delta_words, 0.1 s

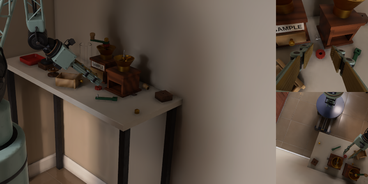R -173 718 1750, 69 65 31, 41 0 -91, 56. Camera 778, 2 41 91, 100 -5 0

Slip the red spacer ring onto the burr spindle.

R right 2 down 4 away 1 tipaway 0
